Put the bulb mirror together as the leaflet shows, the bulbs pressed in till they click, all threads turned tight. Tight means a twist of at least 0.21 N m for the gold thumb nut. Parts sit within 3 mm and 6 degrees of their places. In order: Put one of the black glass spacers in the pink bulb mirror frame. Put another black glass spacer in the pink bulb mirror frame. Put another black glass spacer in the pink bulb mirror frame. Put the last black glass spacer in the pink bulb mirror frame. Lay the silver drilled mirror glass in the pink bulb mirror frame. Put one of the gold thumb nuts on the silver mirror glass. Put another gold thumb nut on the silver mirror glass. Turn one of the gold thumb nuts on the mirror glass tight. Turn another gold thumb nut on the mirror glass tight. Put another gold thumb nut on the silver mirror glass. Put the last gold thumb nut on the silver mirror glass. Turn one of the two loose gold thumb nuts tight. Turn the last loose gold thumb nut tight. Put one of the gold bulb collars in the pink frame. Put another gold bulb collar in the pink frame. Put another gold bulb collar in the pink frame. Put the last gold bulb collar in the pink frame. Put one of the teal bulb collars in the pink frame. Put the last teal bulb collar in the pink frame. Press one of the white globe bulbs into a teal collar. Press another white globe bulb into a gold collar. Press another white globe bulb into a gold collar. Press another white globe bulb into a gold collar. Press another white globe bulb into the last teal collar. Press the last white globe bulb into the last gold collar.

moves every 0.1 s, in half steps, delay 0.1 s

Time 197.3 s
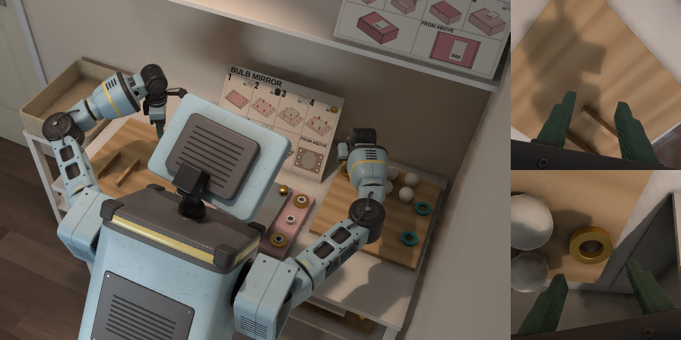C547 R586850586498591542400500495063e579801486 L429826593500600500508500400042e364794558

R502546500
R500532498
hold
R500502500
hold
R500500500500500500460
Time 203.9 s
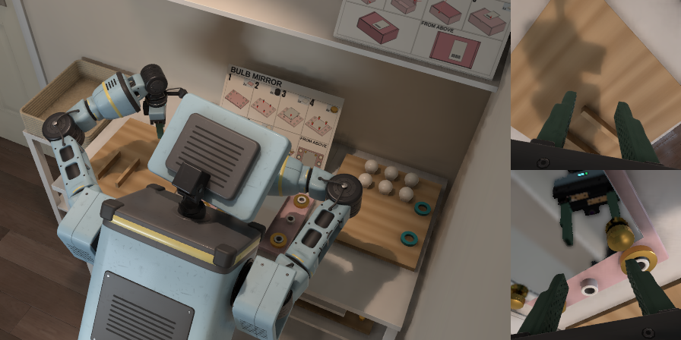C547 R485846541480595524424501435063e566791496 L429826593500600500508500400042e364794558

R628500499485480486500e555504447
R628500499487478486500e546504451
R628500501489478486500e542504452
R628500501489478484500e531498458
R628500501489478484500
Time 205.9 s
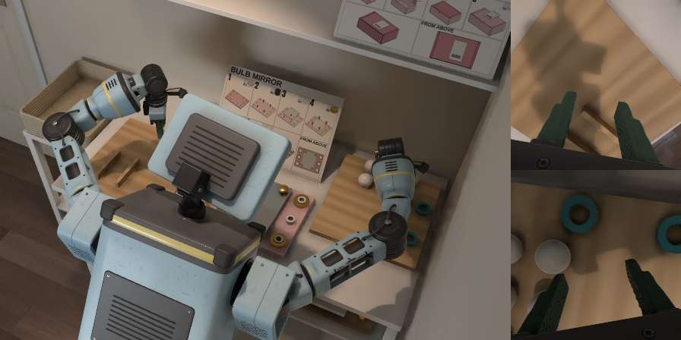C547 R626844543534594498495500400063e589794469 L429826593500600500508500400042e364794558

R572512507500486488500
R548520506501492492500
R523514506
hold
R499500504502498498500
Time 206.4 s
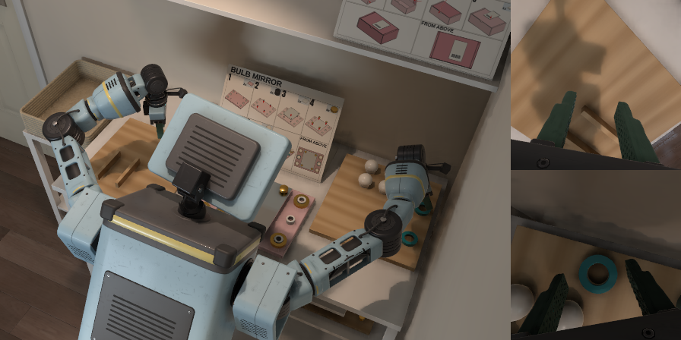C547 R643847543542591501504499400063e588797473 L429826593500600500508500400042e364794558

hold
R500500500500500500500
hold
hold
R498522502
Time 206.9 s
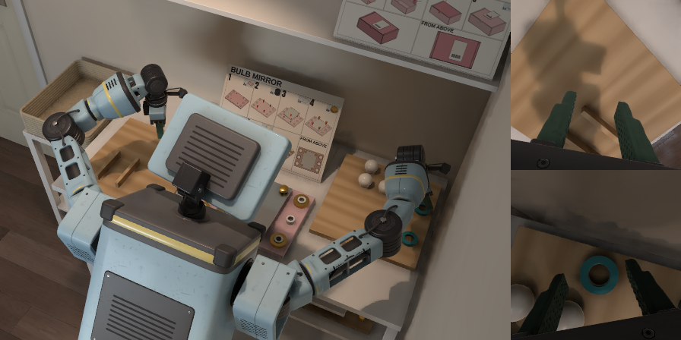C547 R643847544542591502505500400063e588797473 L429826593500600500508500400042e364794558

R498542502
R500550500
R500544500
R500526500
hold
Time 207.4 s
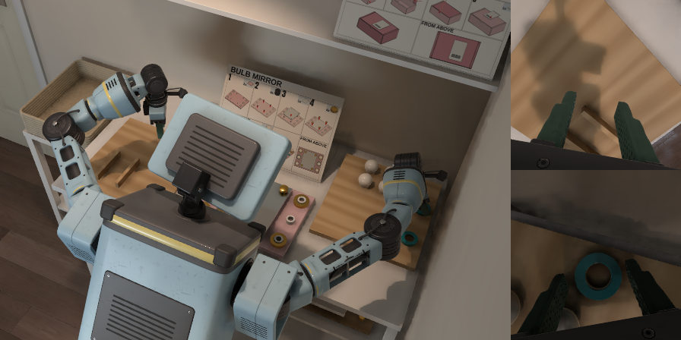C547 R643857544542591502505500400063e588802473 L429826593500600500508500400042e364794558

R500500500
hold
R500500500500500500460
R500500500500500500460
R500500500500500500460
R500500500500500500490
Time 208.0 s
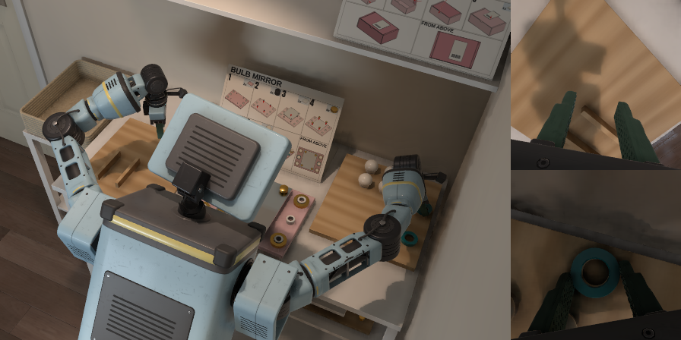C547 R643858544542591502505500400049e588802473 L429826593500600500508500400042e364794558

R500500500500500500490
R500500500500500500490
R500496500
R496476499
R487454498e502466487
R458444493500496500500e513460469
R425448491500494500500 L500500500
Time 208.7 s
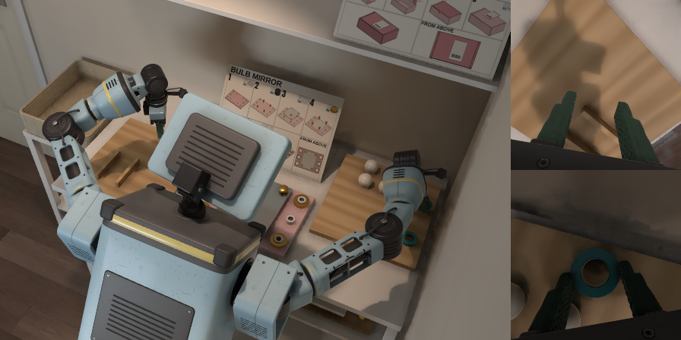C547 R641851544543590502505500400049e589799472 L429825593500600500508500400042e364794558

R398470486500492500500
R381488485500492502500
R375498482498492502500
R371500483498492502500
R373500483498492502500e499488496
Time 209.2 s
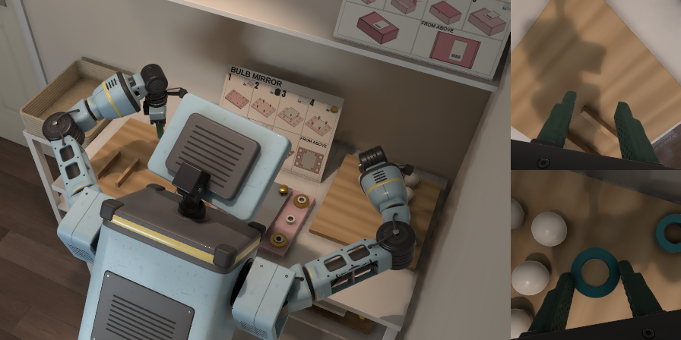C547 R611845540543590506513500401049e593793460 L429826593500600500508500400042e364794558

R373500483500492500500e496486503
R371500483500492500500e492486514
R371500485498492502500
R371500485498492502500
R373500483498492502500
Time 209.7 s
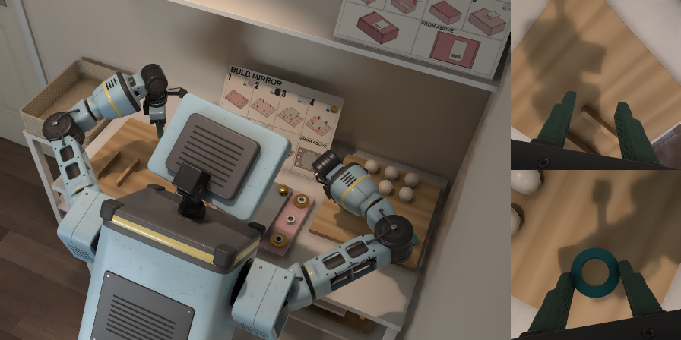C547 R577845535542590509521500402049e592789462 L429826593500600500508500400042e364794558

R373500483500492500500
R373500485500490500500e464486559
R384504487498492500500e460482560
R402506487498494502500
R427514491500496502500
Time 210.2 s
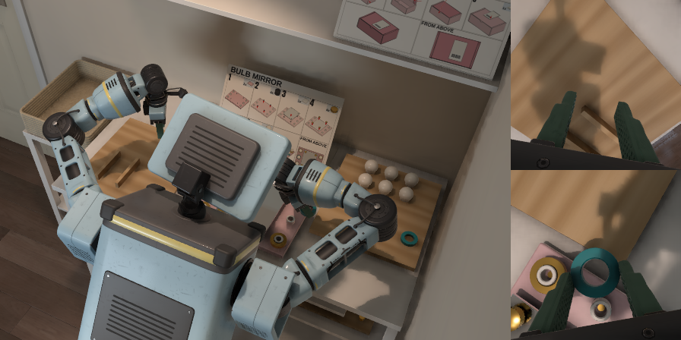C547 R544845531541590512528500404049e583786477 L429826593500600500508500400042e364794558

R454520492500496500500
R477516496
hold
R500500500500500502500
hold
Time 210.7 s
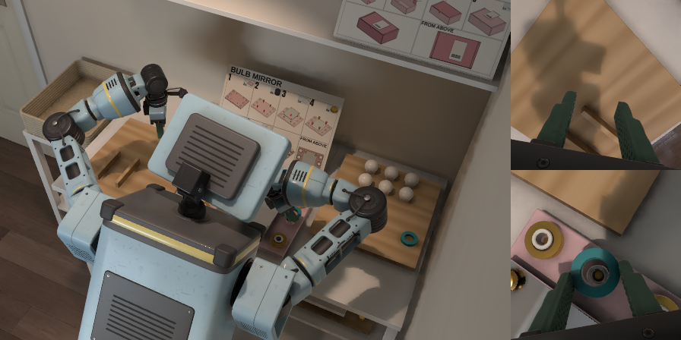C547 R535848530541590513531500405049e578787484 L429826593500600500508500400042e364794558

R500502500
R496508501
R492514499
R494514499
R496512501
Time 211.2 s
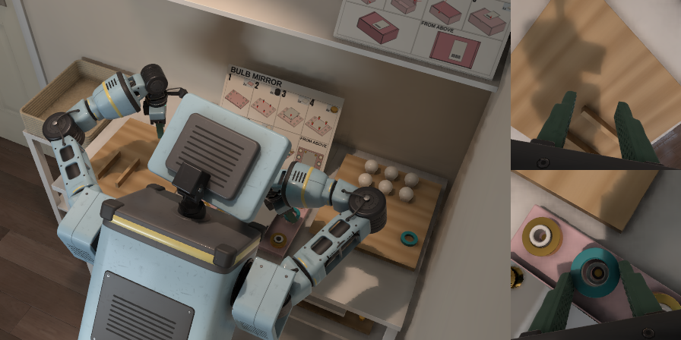C547 R534850529540591513531500405049e578788484 L429826593500600500508500400042e364794558

R498514500
R500518500
R500520500
R500520500
R500520500
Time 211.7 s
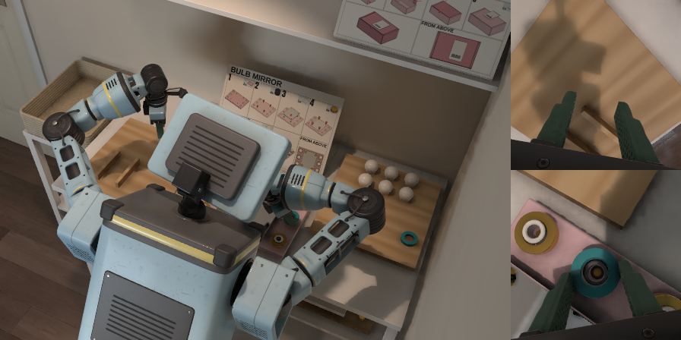C547 R534854529540591513530500405049e578790485 L429826593500600500508500400042e364794558

R500514500
R500506500
hold
hold
R500500500500500500514
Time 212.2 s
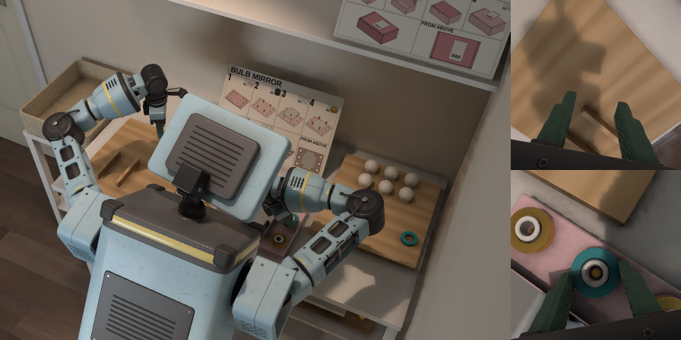C547 R534857529540591513530500405049e578792486 L429826593500600500508500400042e364794558

hold
hold
hold
R502488500
R508466499500502500500
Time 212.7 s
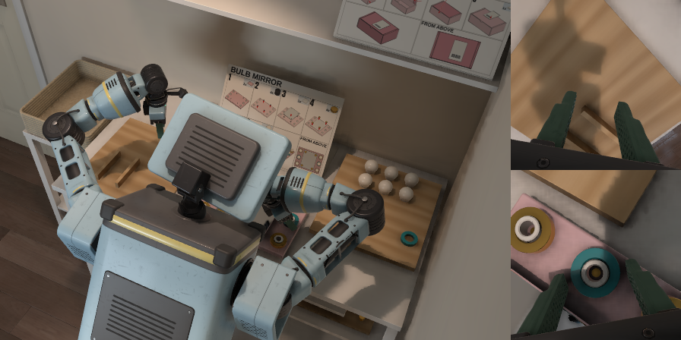C547 R534857529540591513531500405063e578792486 L429826593500600500508500400042e364794558

R528448497500512500500
R559446489500528500500e525472459
R589458484500540500500e535480445
R612480480500546500500e541496436
R622494478500550500500e541506434
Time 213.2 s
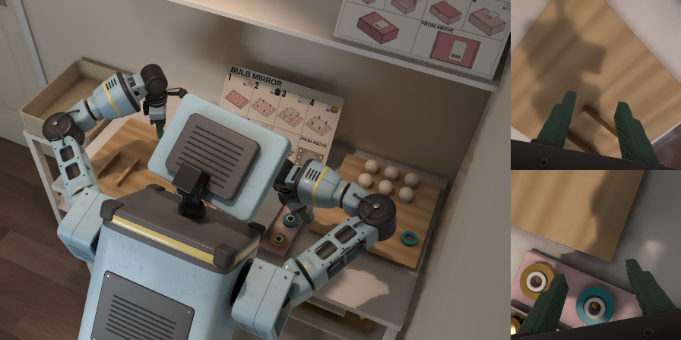C547 R549845527542591504508500400063e583786477 L429826593500600500508500400042e364794558

R624498477500550498500
R626500477500550498500
R624500477500548500500
R624500477500548500500
R622498478500550498500e512504467
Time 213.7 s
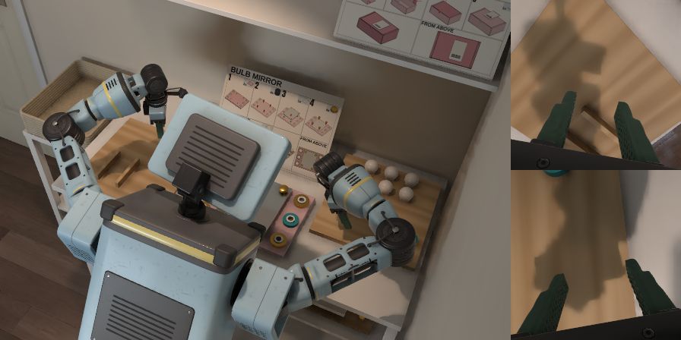C547 R583845521538591484462500408063e592790461 L429826593500600500508500400042e364794558

R620498478500550498500
R620498480502548498500
R614502481500546498500
R603502483500542498500
R581508487500532498500
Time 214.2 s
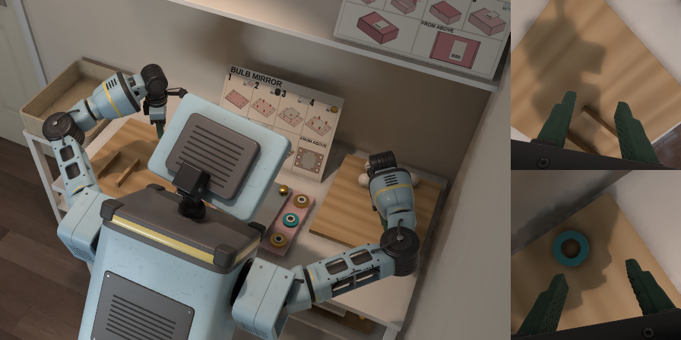C547 R615845515527591468425499434063e595792455 L429826593500600500508500400042e364794558

R555516492502522498500
R532518496502512498500
hold
hold
R498500502
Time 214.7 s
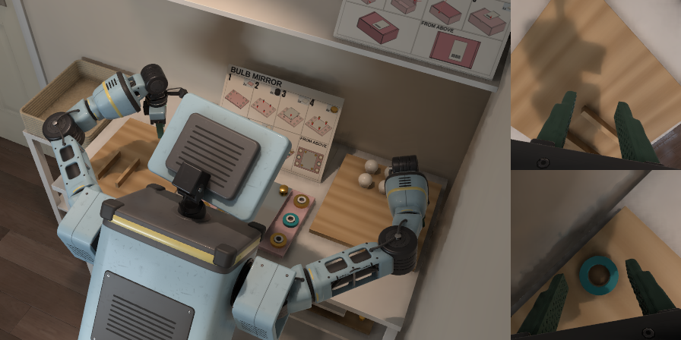C547 R626848513523591465416500446063e594795458 L429826593500600500508500400042e364794558

hold
R500512502
R500532502
R502546500
R502548500
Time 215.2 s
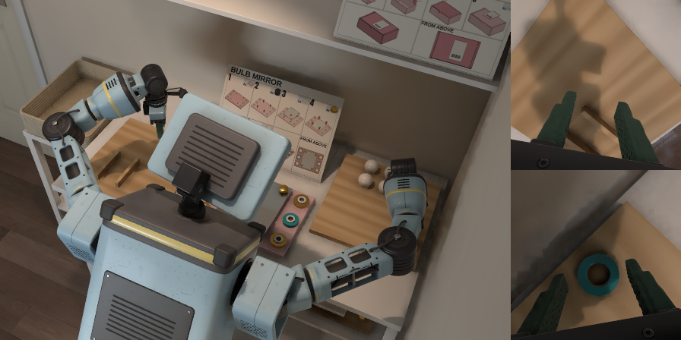C547 R626852513523591465416500446063e594796458 L429826593500600500508500400042e364794558

R500536500
R500516500
hold
hold
R500500500500500500460
R500500500500500500460
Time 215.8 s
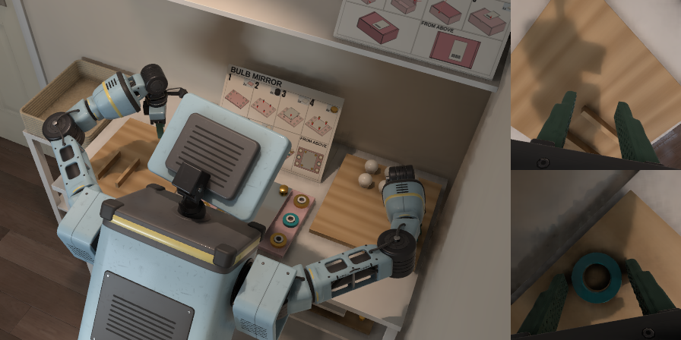C547 R626858513523591465416500446063e594799459 L429826593500600500508500400042e364794558

R500500500500500500460
R500500500500500500490
R500500500500500500490
R500500500500500500490
R498496500
R496478501
R489456504500498500500e500474498
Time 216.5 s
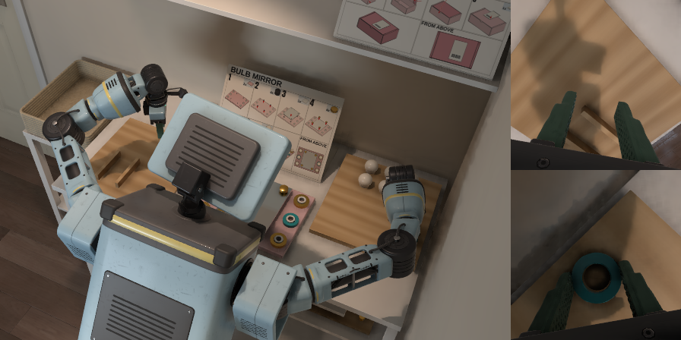C547 R626858513523591465416500446049e594799459 L429826593500600500508500400042e364794558

R464446513500484500500
R435448522498468500500
R410466531498458500500
R392488534498456500500
R387498537500454502500
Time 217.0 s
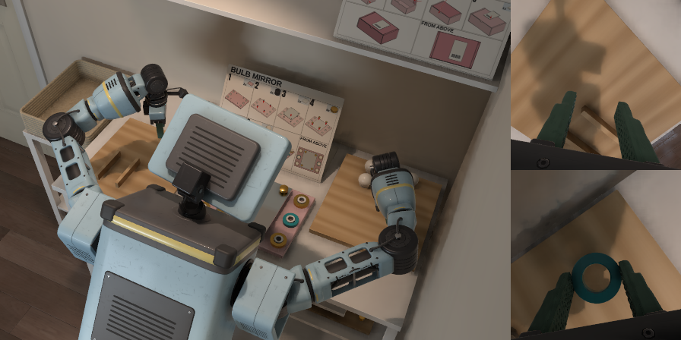C547 R613846518530590470429500429049e594793457 L429826593500600500508500400042e364794558

R385500539500454502500
R385500537498454502500e482484538
R383502538498454502500
R383500540500454502500
R383502540500454502500
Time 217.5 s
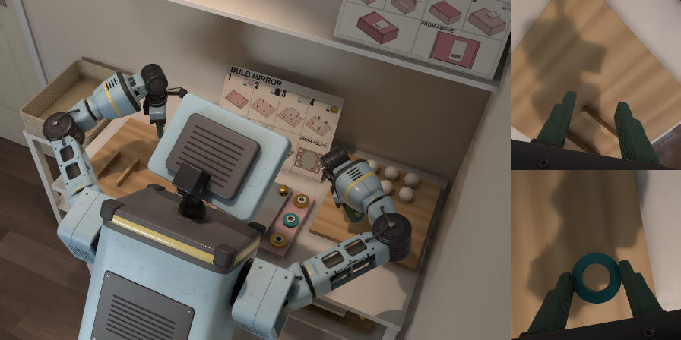C547 R582846528540590485466500406049e590789465 L429825593500600500508500400042e364794558

R383500538500454500500
R385500537500454500500e458486560
R383500540500454502500
R383500540498454502500
R383500538498454500500
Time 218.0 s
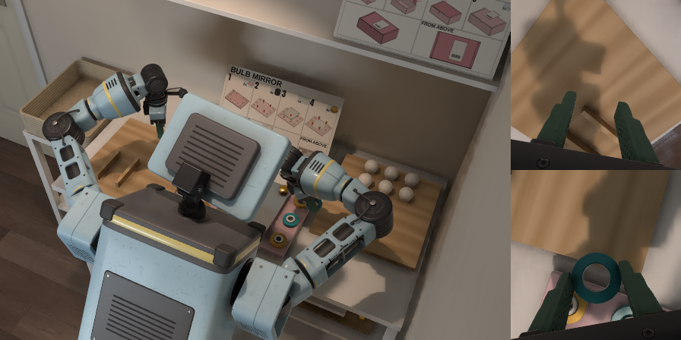C547 R550846538542590504509500400049e580787482 L429826593500600500508500400042e364794558

R381498538500454500500
R381500538500454502500e431490557
R381500538500454502500e428492554
R381498538500454500500
R381498538502454500500
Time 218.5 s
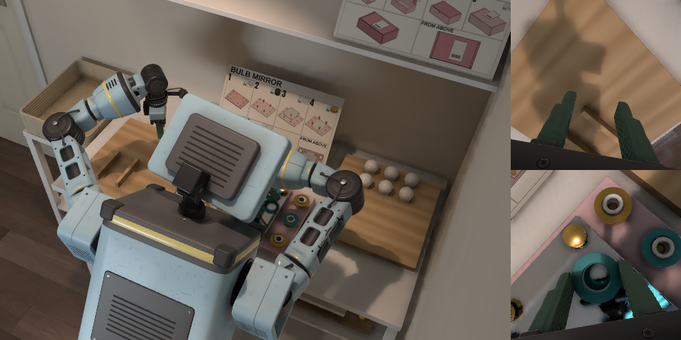C547 R517846548537591521550499414049e562786498 L429826593500600500508500400042e364794558

R381502538500454502500
R381500538500454502500
R390502532500458500500
R407504527500464500500
R433514520502474502500
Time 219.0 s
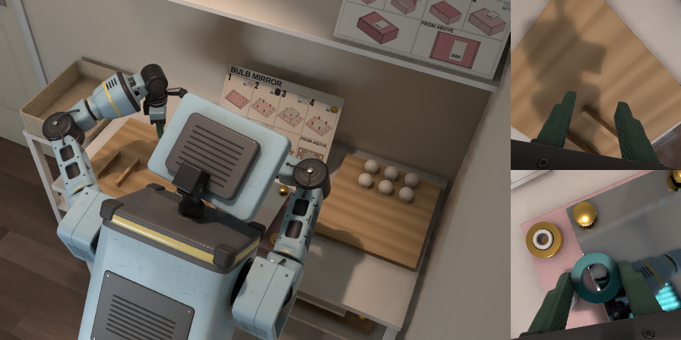C547 R486846558525591534581499442049e541787509 L429826593500600500508500400042e364794558

R458520514502484502500
R479516506500492500500
hold
hold
hold
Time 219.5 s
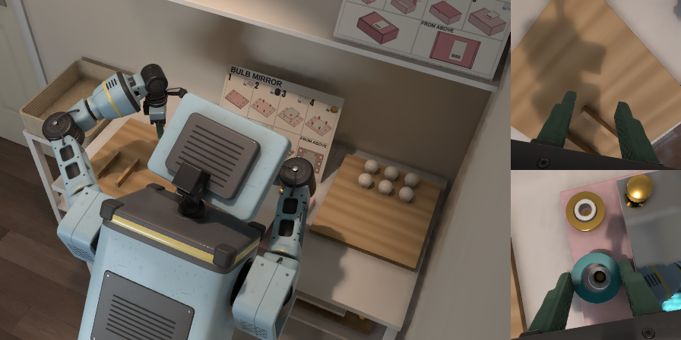C547 R475849561520591537589499454049e534790511 L429826593500600500508500400042e364794558

hold
R500510498
R499522496
R499526496
R500524498
R500520500
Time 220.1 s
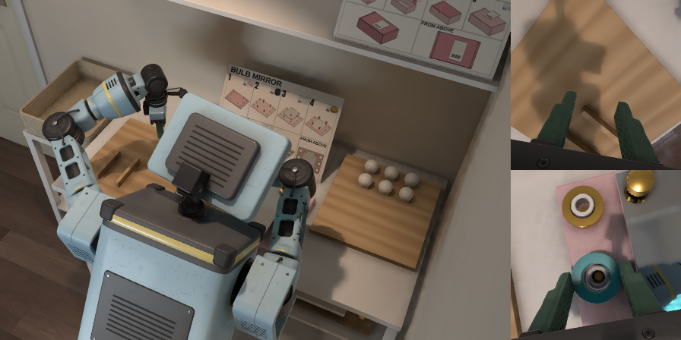C547 R475853561520591537589499454049e534791512 L429826593500600500508500400042e364794558

R500518500
R500516500
R500514500
hold
hold
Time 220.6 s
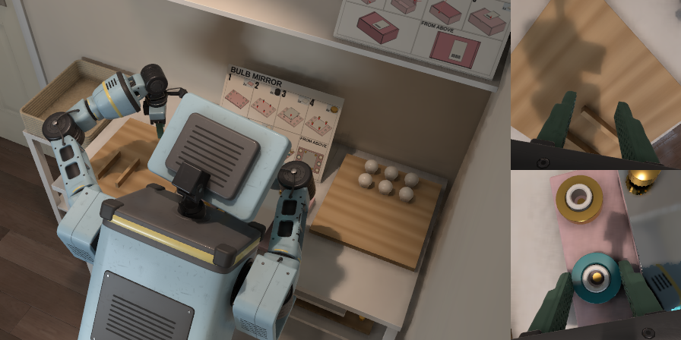C547 R475857561520591537589499454049e534794512 L429826593500600500508500400042e364794558

R500502500500498500514
hold
hold
hold
R500494500
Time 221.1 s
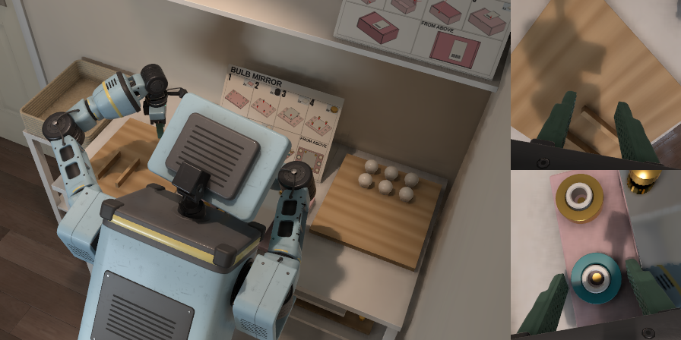C547 R475858561520590538589500454063e534794512 L429826593500600500508500400042e364794558

R500468500
R500438502
R500426500
R500432500
R500460500
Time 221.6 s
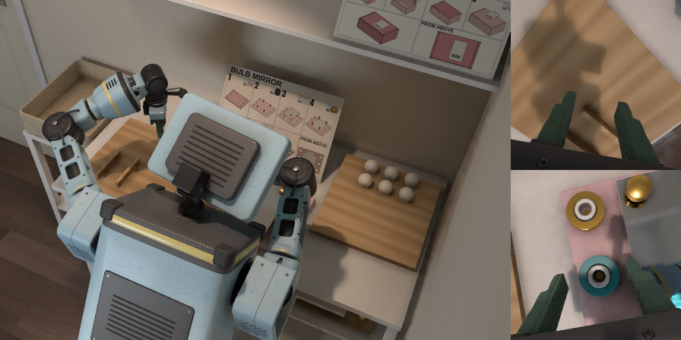C547 R475847561520591538589500455063e534788511 L429826593500600500508500400042e364794558

hold
R500500502
hold
R500500500 B500500501
B499496507
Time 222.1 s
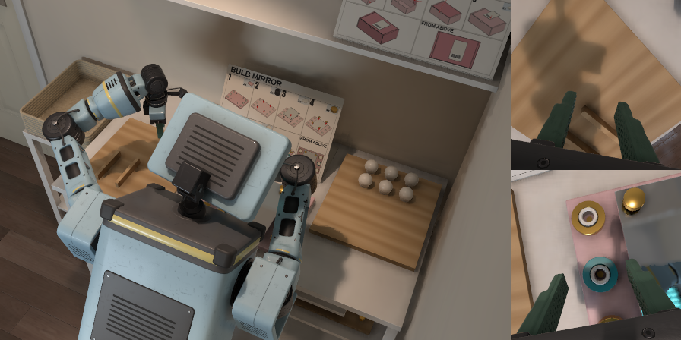C547 R475841561520591538589500455063e534786510 L429826593500600500508500400042e364794558

B498488519
B496480533
B495474543
B495470549
B495469552
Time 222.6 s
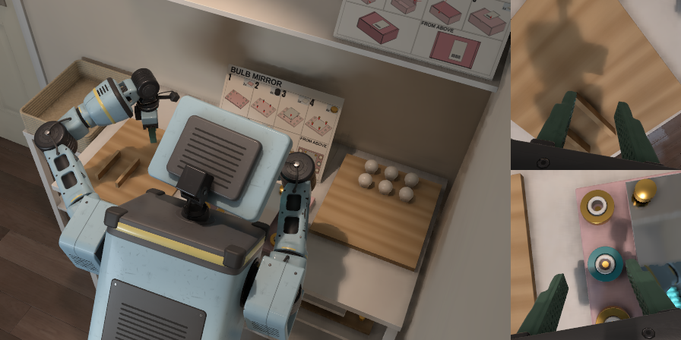C547 R470841558516591539593500463063e534786513 L422826586500600500517500401042e360794546

B495470550
B496474543
B496480533
B498488520
hold
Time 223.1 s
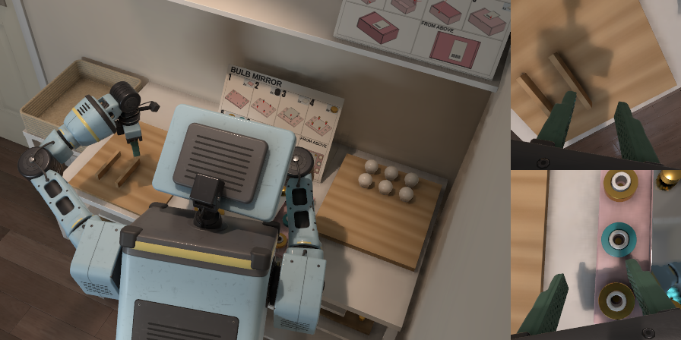C547 R463841552509590542598500479063e533786519 L411825571500600500533500406042e356794521

hold
hold
hold
hold
hold
